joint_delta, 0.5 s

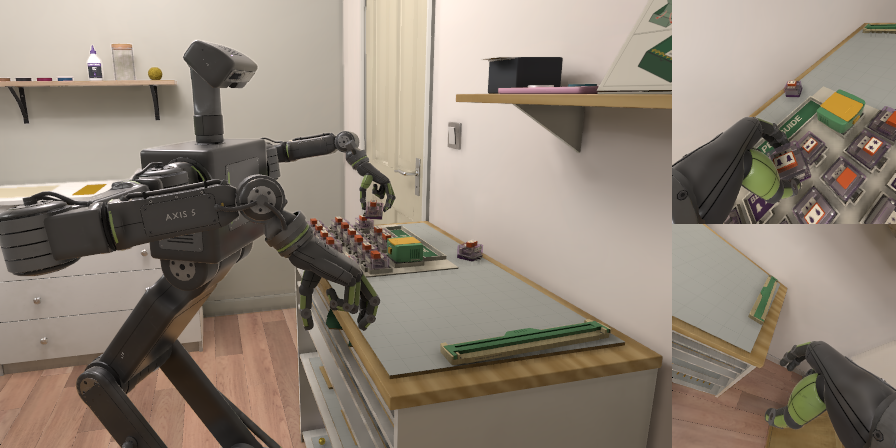R joints 95 89 -86 119 87 -61 11, 420 -357 1001, 0 -1 -100, 94 35 0, 67, tips 14 6 125, 24 88 126, 7 88 125, -10 41 66, -21 39 59. L joints 97 118 -87 119 98 -65 16, 298 479 996, -2 -28 -96, -98 -19 8, 47, tips 15 -14 124, 24 -76 125, 6 -76 125, -10 -43 56, -22 -42 51. Torso joints 396. Base. Camera 637 -1065 1339, -28 93 -24, 96 29 -1

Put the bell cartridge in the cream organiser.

R498500498500498503500501t500500500i500500500m500500500r500500499l500500500 L493547434403430552526485t502481497i499510498m500509498r500500500l500500500 T502 B500500500
